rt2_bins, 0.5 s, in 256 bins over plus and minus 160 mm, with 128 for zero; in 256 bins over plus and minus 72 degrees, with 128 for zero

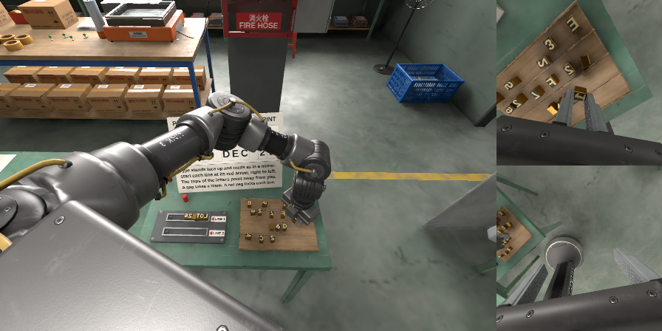R 441 -318 395, 0 0 -100, 0 -100 0, 110. L 490 54 60, 1 0 -100, -40 -92 0, 19. Base. Head 28 50. Camera 118 35 744, 57 30 -77, 47 -88 0

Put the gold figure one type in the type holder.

0 128 128 128 128 128 128 0 91 216 137 128 128 107 232 128 128 128 128 128
